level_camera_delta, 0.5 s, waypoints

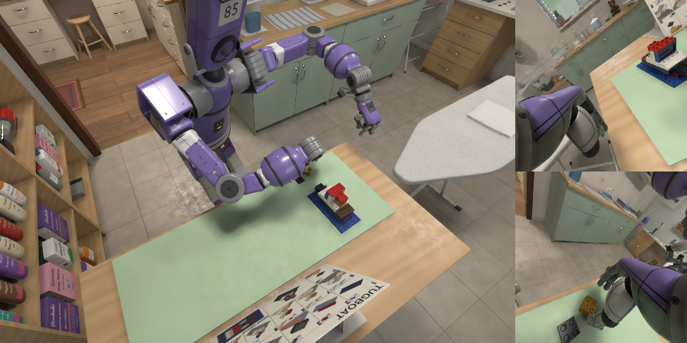R 183 798 665, 0 100 0, 40 0 92, 55, tips 15 11 124, 24 82 126, 6 82 125, -10 41 66. L 402 729 759, 0 100 0, -54 0 84, 0, tips 21 -44 80, 18 -45 123, 6 -43 74, -10 -40 66. Base. Camera 1729, -3 79 62, 100 3 0

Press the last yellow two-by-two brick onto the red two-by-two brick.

R500539501499501500484t500508500i500491500m500491500r500500500 L500500499t501500500i500498500m500499500r500500500
